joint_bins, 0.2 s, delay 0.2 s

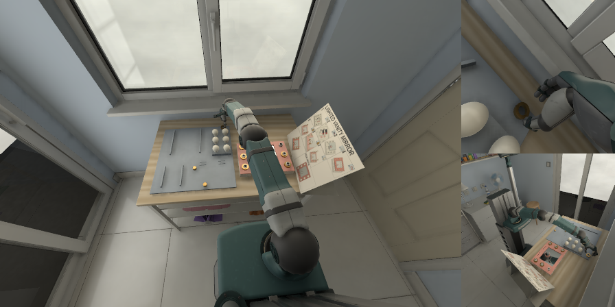R joints -9 74 37 31 0, 843 138 821, 0 0 -100, 99 15 0, 47, tips 15 16 124, 22 78 125, 4 78 125. Torso joints 583. Base. Head -5 52. Camera 15 166 1528, 61 -6 -79, -9 -100 0

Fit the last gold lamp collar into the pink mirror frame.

127 136 124 126 128 102 128 132 128 128 125 129 128 124 128 128 128 128 128 128 128
